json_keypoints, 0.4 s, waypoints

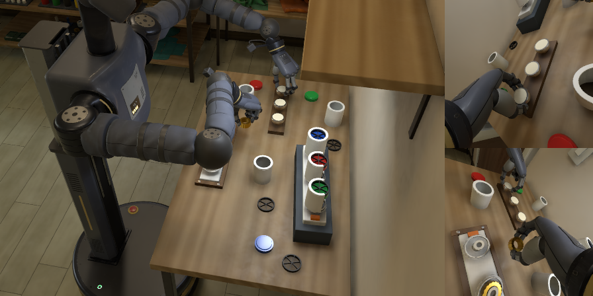R 418 154 93, 0 0 -100, 74 67 0, 29, tips 15 25 124, 23 69 125, 6 70 125, -10 42 57, -22 42 52. L 517 404 47, 2 -1 -100, -77 64 -2, 38, tips 15 -20 125, 23 -73 125, 6 -73 125, -10 -43 56, -22 -42 51. Base. Camera 572 -934 1075, -14 69 -71, 98 21 0
{"right": {"points": [418.0, 154.0, 212.7, 400.0, 137.1, 92.7, 436.4, 170.3, 92.7], "thumb": [15.1, 24.9, 124.1], "index": [23.4, 68.9, 125.0], "middle": [6.1, 69.6, 125.0], "ring": [-9.9, 41.5, 56.9], "little": [-21.9, 41.6, 51.6]}, "left": {"points": [515.2, 405.3, 167.3, 494.8, 422.9, 46.8, 539.6, 385.4, 47.9], "thumb": [15.2, -19.7, 124.5], "index": [23.4, -73.2, 125.5], "middle": [5.7, -73.0, 125.3], "ring": [-10.0, -42.9, 55.9], "little": [-21.9, -41.6, 50.7]}, "base": [0.0, 0.0, 0.000]}

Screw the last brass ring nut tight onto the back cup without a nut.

{"right": {"points": [349.9, 184.6, 242.6, 338.5, 171.1, 122.7, 361.0, 197.3, 122.5], "thumb": [15.1, 37.9, 121.1], "index": [22.7, 62.6, 124.3], "middle": [6.0, 62.9, 123.0], "ring": [-9.8, 42.5, 56.0], "little": [-21.6, 41.6, 51.3]}, "left": {"points": [515.2, 405.2, 167.2, 500.4, 418.2, 46.8, 534.0, 390.0, 47.6], "thumb": [15.2, -34.7, 121.6], "index": [22.9, -65.4, 123.4], "middle": [5.8, -66.9, 123.9], "ring": [-10.1, -43.2, 55.8], "little": [-21.2, -40.8, 51.4]}, "base": [-0.1, 0.0, 0.000]}
